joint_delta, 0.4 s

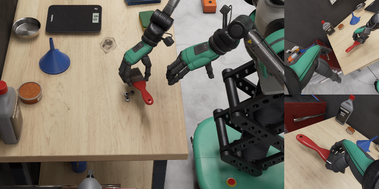R joints 150 -12 -146 92 -38 11 -129, 526 141 70, -8 27 -96, 95 32 1, 45, tips 15 17 124, 21 77 125, 4 77 125, -12 76 121, -28 73 109. L joints 29 100 23 123 102 -90 36, 384 321 284, 0 0 -100, -100 0 0, 96, tips 15 12 123, 21 -106 124, 4 -106 125, -13 -107 122, -28 -104 102. Torso joints 220. Camera 582 1242 1271, -4 -65 -76, -100 4 3

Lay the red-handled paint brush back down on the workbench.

R506442489453345628797485t501532491i499482496m500489497r500496499l500500500 L501501501499502499500500 T499
